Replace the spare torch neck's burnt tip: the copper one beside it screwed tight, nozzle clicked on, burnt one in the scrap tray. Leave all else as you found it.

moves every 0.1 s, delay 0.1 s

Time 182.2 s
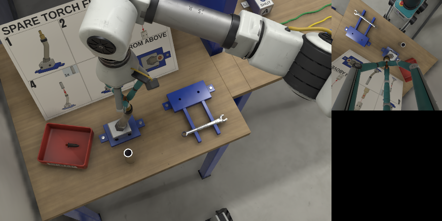C569 R475690332500600500406500467005t500491699i508504699m492505699e563631320

hold
hold
hold
hold
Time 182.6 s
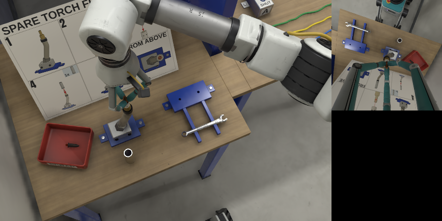C569 R475690332500600500402500480005t500491699i508504700m492505699e563632320

Rt500508497i489494495m509493496
Rt500503499i496498499m503498499
Rt500499500i501500500m499500500
Rt500499500i501501500m499501500
R499499498t500498500i501501500m498501500
Rt500498500i502501500
Rt500496500i503501500m497501500
Rt500497500i503502500
Rt500498500m498501500
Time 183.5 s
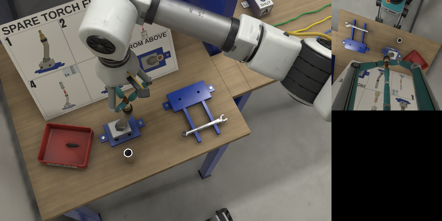C569 R475690332500600500402500480016t500486699i513507700m488507699e563632320

Rt500499500
R500499499500496500500m499500500
R500499499500477500500m499500500
R500499499500456500500
R500499499501437500500
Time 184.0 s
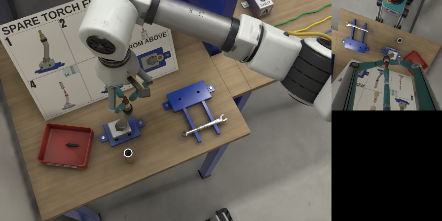C569 R475690332500600500405500470017t500485699i513508700m487507699e563631321

R499499499501428500500
R499499499500425500500
R500499499500424500500
R500499499500423500500
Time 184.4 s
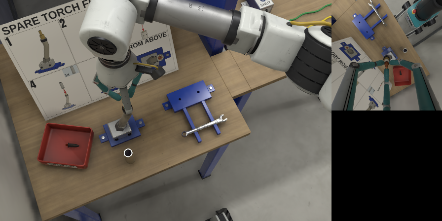C569 R475690332500600500448500414018t500485699i513508700m487507699e564625324

R500499499500422500500
R500499498500422500500
R499499498500423500500e501488506
R499499499500423500500
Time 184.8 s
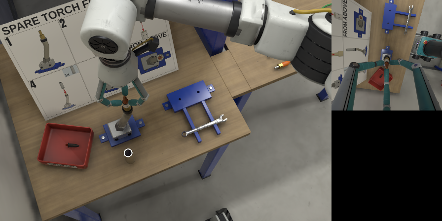C569 R475690332500600500516500401018t500485699i513508700m487507699e565622326

R500499499500423500500
R500498499500423500500
R500499499500422500500
R499499499500422500500
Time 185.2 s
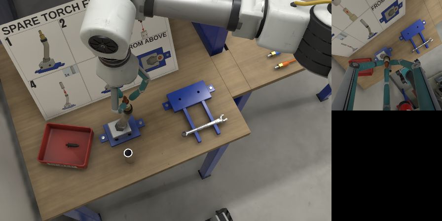C569 R475690332500600500587500451018t500485699i513508700m487507699e564617328

R499499499500422500500
R500499499500423500500
R500499499500423500500
R500499498500423500500
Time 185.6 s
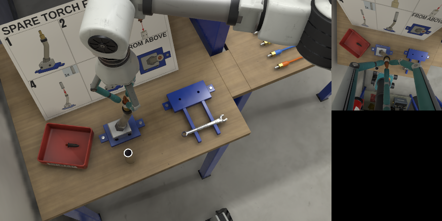C569 R475690332500600500595500530018t500485699i513508700m487507699e564613329

R499499498500423500500e500493502
R499499498500423500500
R499499498500422500500
R500499499500422500500
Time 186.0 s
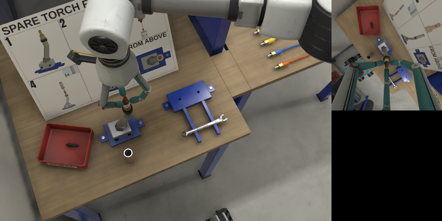C569 R475690332500600500545500589018t500485699i513508700m487507699e564610330

R500499499500422500500
R500499499500423500500
R500499499500426500500
R499499499500445500500
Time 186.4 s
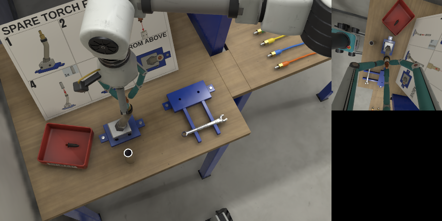C569 R475690332500600500467500594018t500485699i513508700m487507699e564607331

hold
R500499498500485499500
hold
hold
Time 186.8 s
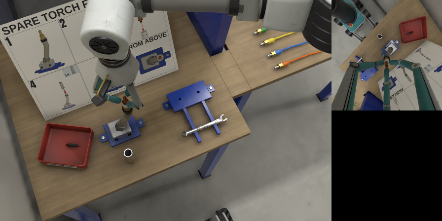C569 R475690332500600500434500575018t500485699i513508700m487507699e563606331

R499499499t500502500i496498499m502499500
Rt500504500i495497499m504498500
Rt500504500i495497500m504498500
Rt500504500i496498500m504498500
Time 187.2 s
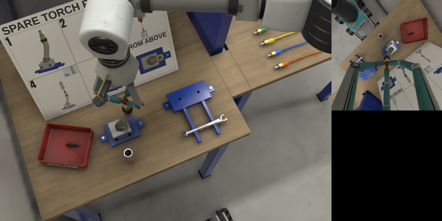C569 R475690332501600500433500574013t500487699i510506699m488507699e563606331

Rt500504500i501500500m504498500
Rt500500501i501500500m504498500
Rt500503499i494497498m504498498
Rt500507497i488493496m509495496
R500499498500504500500i490494496m507495496
R500499498500523500500t500507497i490494496m509494496
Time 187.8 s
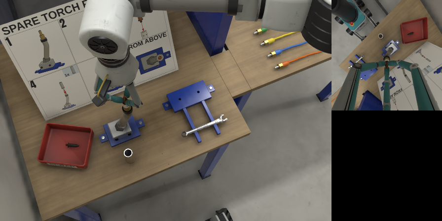C569 R475690332501600500433500575006t500490699i508504700m492505699e563606331

R500499498500544500500
R500499499500562500500
R500499499500572500500i489494496m509493496e502511497
R500499499500576500500t500507498
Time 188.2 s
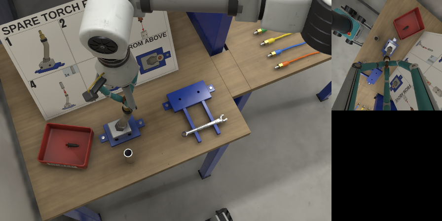C569 R475690332501600500470500595006t500491699i508504700m492505699e563608331

R500499498500577500500t500509497i488493495m511492495
R500499498500577500500t500510496i486492494m512492494
R499499498500577500500
R499499498501577500500m512491495
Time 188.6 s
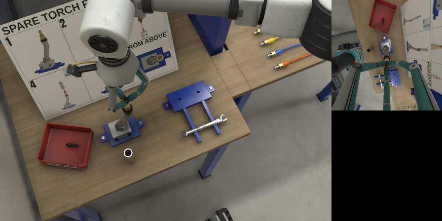C569 R475690332500600499548501588005t500491699i508504699m493504699e564611330

R499498498501578500500
R499498498500578500500e501513496
R499499499500578500500
R499499499500577500500
